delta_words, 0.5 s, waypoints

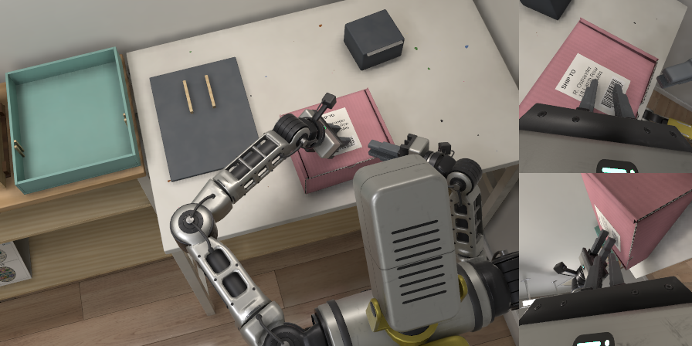R 178 1313 689, -83 26 49, 11 94 -32, 12. L 104 1346 745, 54 76 36, 55 1 -84, 28. Base. Camera 1446, -6 90 44, 100 6 0

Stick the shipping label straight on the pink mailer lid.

R right 6 up 8 away 2 tipaway 0 open 17 L left 4 up 8 near 2 tipnear 1 open 5 B501500500
